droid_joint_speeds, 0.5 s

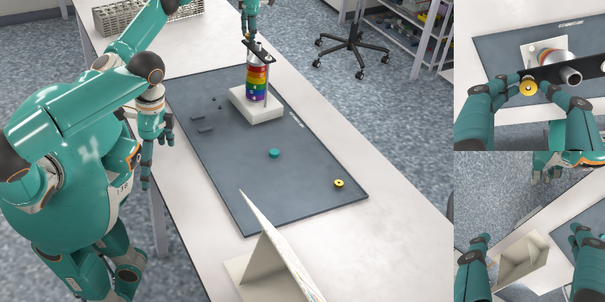R joints -12 146 62 97 -36 100 141, 319 -191 367, 0 0 -100, 1 100 0, 126, tips 0 -75 146, 12 74 147, -12 74 147. L joints 127 98 -102 62 -76 108 -79, 399 605 278, 0 1 -100, 38 -92 -1, 32, tips 0 25 145, 12 -23 146, -12 -24 146. Torso joints 472. Base. Camera 630 -973 1108, -14 74 -65, 98 20 1

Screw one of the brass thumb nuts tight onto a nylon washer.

[0.00, 0.00, 0.00, 0.00, 0.00, 0.00, 0.00, 0.00, 0.000, 0.000, 0.000, 0.000, 0.000, 0.000, 0.000, 0.000, 0.000, 0.02, -0.01, -0.04, -0.03, 0.01, -0.01, 2.09, 0.73, 0.000, 0.000, 0.000, 0.000, 0.000, 0.000, 0.000, 0.000, 0.000, 0.000, 0.000, 0.000, 0.000]
